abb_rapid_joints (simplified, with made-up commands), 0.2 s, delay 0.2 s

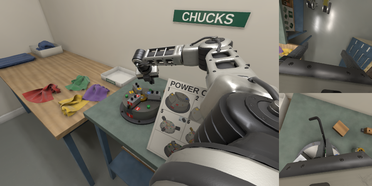R joints 99 75 -114 80 -119 79 74, 425 -623 981, 1 -55 -84, -89 -39 25, 5. L joints 154 38 -118 95 138 -102 50, 357 188 1307, 0 0 -100, 0 100 0, 110. Torso joints 469. Base. Head -53 36. Camera 93 -70 1358, 49 -65 -58, -79 -61 0
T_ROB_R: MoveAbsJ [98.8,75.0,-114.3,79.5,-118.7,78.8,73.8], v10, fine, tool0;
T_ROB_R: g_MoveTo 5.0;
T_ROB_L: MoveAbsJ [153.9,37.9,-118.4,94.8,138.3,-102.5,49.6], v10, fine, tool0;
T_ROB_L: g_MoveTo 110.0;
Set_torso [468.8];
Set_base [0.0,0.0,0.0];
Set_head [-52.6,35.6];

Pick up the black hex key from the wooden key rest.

T_ROB_R: MoveAbsJ [102.0,58.9,-122.4,79.8,-118.9,102.5,56.7], v400, fine, tool0;
T_ROB_R: g_MoveTo 0.4;
T_ROB_L: MoveAbsJ [153.9,38.0,-118.4,95.0,138.3,-102.3,49.7], v10, fine, tool0;
Set_torso [469.9];
Set_base [-0.1,0.0,0.0];
Set_head [-52.6,35.5];
